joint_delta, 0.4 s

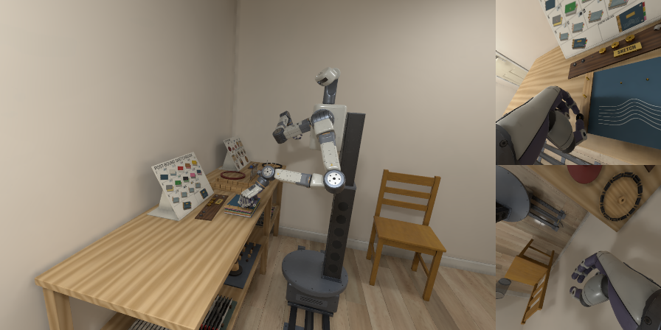R joints 61 3 65 99 84 104 87, 251 -566 335, -94 -3 -35, 34 -24 -91, 13, tips 15 33 124, 24 61 125, 7 61 125, -10 40 66, -21 39 59. L joints -24 34 8 114 7 -65 49, 388 434 48, 0 0 -100, -82 -58 0, 5, tips 18 -32 107, 18 -59 108, 6 -45 63, -10 -43 56, -22 -42 51. Torso joints 799. Base. Camera 41 1583 590, 29 -93 -25, -95 -31 5

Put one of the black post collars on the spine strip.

R500500500500500500500501t500499500m500500500r500500500l500500500 L499497498496496505500495t500496498i501506497m500500500r500501500l501500500
